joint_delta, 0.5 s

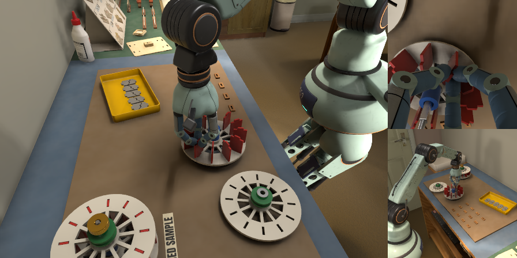R joints -39 42 72 -2 62 74, 452 386 91, -5 2 -100, 83 -56 -5, 0, tips 0 -10 147, 6 5 146, -6 5 146. Torso joints 282. Base. Camera 444 801 487, 3 -75 -66, -100 -4 0

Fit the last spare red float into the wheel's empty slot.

R500502502500496500499t500501500i499499500m501499500 B500500500
